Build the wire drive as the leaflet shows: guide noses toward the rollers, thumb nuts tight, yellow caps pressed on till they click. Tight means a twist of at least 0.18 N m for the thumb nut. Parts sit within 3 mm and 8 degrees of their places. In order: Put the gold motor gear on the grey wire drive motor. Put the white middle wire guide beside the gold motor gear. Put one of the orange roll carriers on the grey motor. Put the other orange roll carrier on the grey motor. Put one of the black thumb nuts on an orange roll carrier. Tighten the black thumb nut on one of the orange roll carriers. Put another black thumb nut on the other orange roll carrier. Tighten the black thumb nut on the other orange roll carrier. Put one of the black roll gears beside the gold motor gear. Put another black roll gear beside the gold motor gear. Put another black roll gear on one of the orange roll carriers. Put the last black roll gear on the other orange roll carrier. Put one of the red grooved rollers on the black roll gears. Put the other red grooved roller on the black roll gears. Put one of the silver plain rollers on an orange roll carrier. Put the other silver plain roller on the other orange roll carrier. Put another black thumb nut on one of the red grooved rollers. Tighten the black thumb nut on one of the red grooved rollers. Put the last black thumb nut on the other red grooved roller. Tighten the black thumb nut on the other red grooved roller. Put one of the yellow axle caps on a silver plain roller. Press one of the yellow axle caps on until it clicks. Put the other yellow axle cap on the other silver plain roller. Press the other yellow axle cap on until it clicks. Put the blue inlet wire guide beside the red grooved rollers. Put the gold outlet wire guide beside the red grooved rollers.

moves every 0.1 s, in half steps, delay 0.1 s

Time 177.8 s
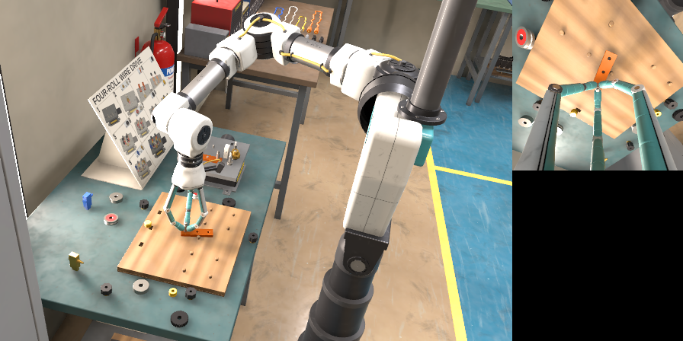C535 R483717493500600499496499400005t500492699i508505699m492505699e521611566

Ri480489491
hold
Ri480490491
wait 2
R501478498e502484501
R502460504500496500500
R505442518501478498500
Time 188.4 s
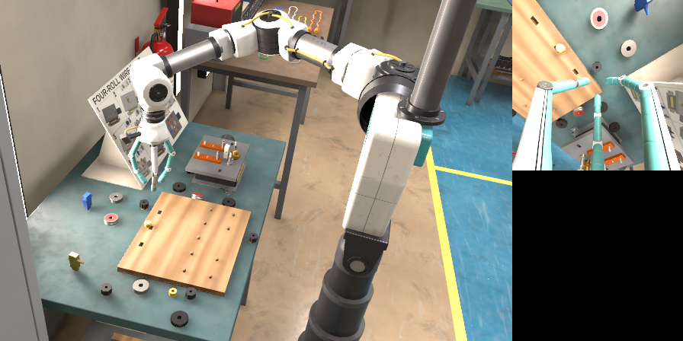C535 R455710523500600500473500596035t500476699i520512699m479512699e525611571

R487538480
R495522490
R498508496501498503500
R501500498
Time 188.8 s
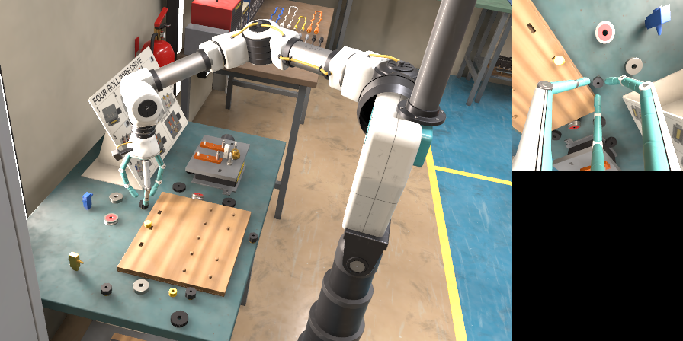C535 R451717519501600500467500594035t500476699i520512699m479512699e521616566

hold
hold
R501504498
R501512498
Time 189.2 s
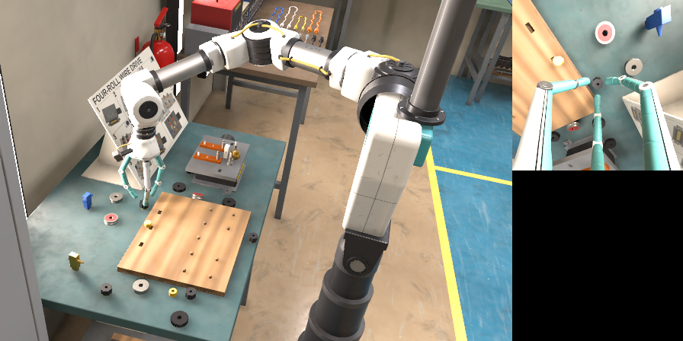C535 R451717519500600500466500594035t500476699i520512699m479512699e521616566

R501520498
R501524498
R501520498
R501516498
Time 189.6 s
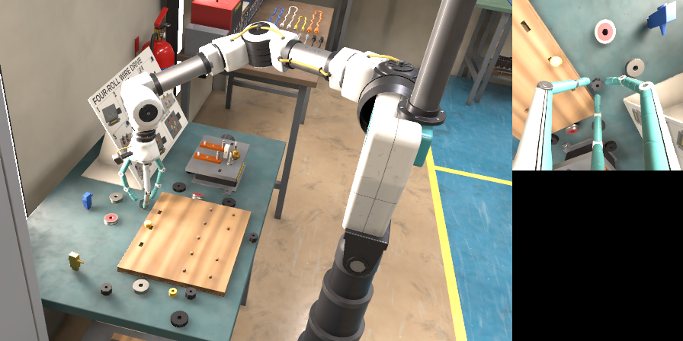C535 R451721519500600500466500594035t500476699i520512699m479512699e521618565

hold
hold
hold
hold
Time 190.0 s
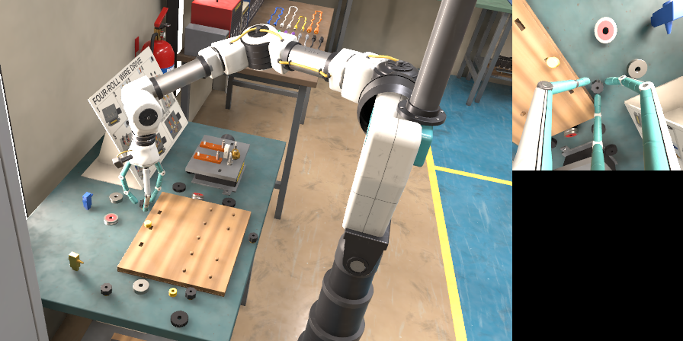C535 R451723519500600500466500594035t500476699i520512699m479512699e520619565

Rt500505500i496498500m504498500
hold
Rt500505500i496498500m504498500
Rt500505500i496498500m504498500
Rt500505500i496498500m504498500
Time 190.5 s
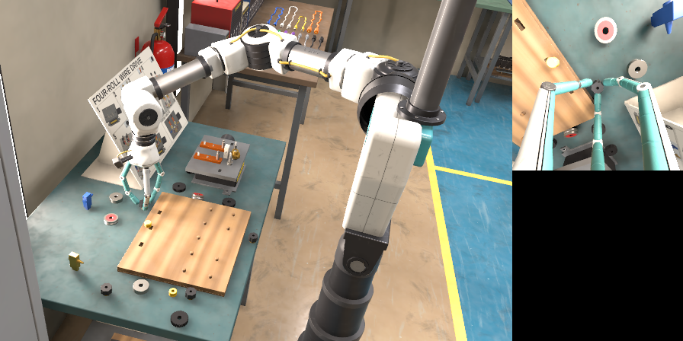C535 R451723519500600500466500594025t500482699i516510699m483510699e520619565

Rt500505500i496497500m504497500
Rt500503498i496497498m504497498
Rt500507497i490494496m510494496
Rt500512495i485491493m516491493
R502498497i485491494
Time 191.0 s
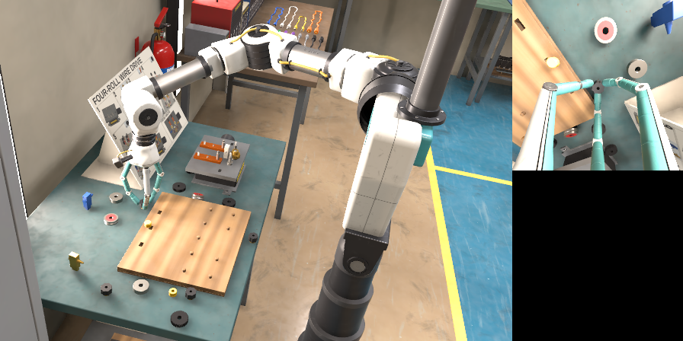C535 R451723519500600500466500594020t500484699i514508699m485508699e521619565

hold
hold
R504478500500496500500
R508458505500490500500
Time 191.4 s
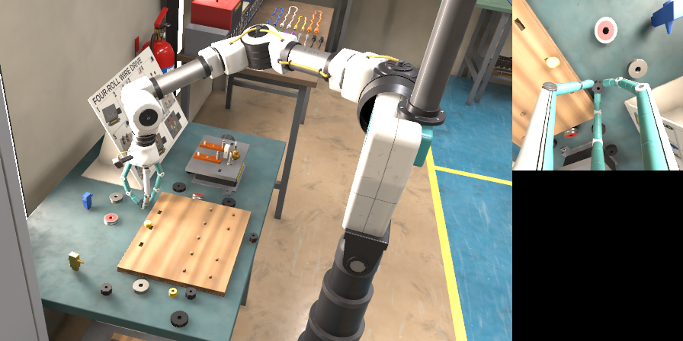C535 R451723519500600500466500594019t500485698i514509699m486508699e521619565

R517438518500476500500
R525430531500464500500
R534430543500454500500
R539434549500450500500t500510497m515493495
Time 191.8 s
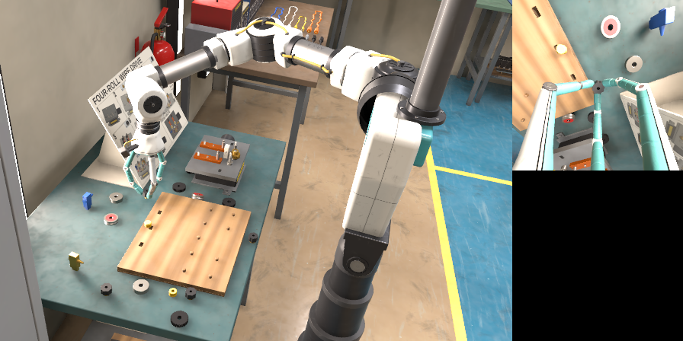C535 R454714522499600500454500589019t500485698i514509699m486508699e523614569

R543440554499450497500e551464547
R547444557499450497500e554468549
R547450559501450498500
R551456561500448500500
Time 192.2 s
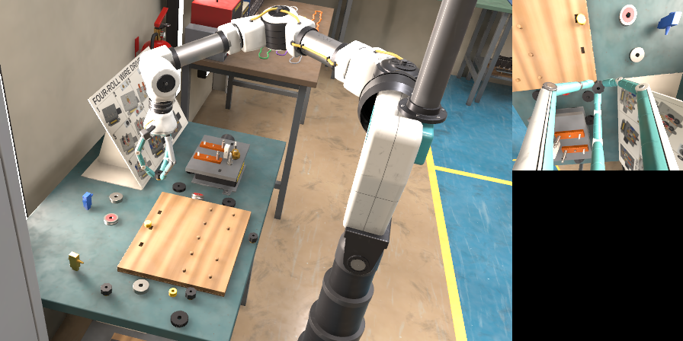C535 R460704532500600500430500572019t500485698i514509699m486508699e532608577

R550456566500448500500
R550460566501450498500
R552464567501450498500
R553470565501450498500
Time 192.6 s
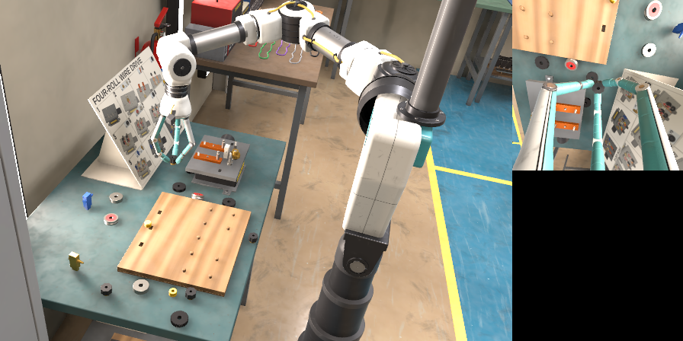C535 R469697543499600500413500549019t500485698i514509699m486508699e543605585

R554476568501450498500
R554482568500450500500
R554494568501450498500e570502531
R551506564501452498500e568502527
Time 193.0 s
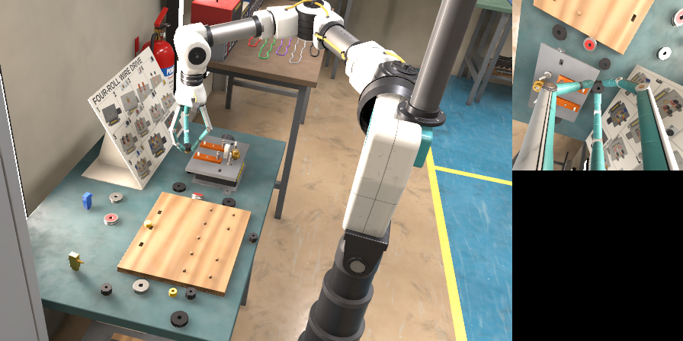C535 R477694554500600500402500522019t500485698i514509699m486508699e555605592

R541522550501460498500
R527532532501472498500i484490494m516494495
R515526514501484498500
hold
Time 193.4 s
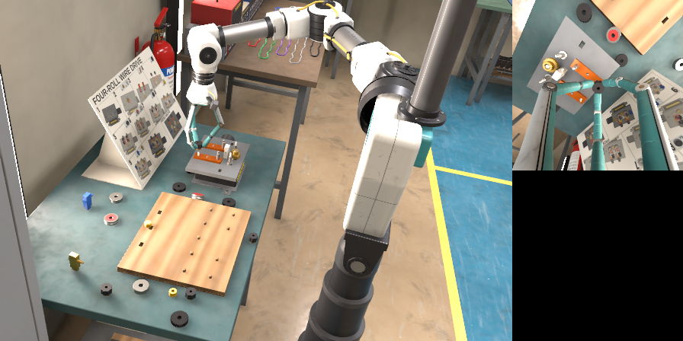C535 R484698563501600500400501499019t500485698i514508699m486509699e564606595

R503502499500498500500
hold
hold
hold
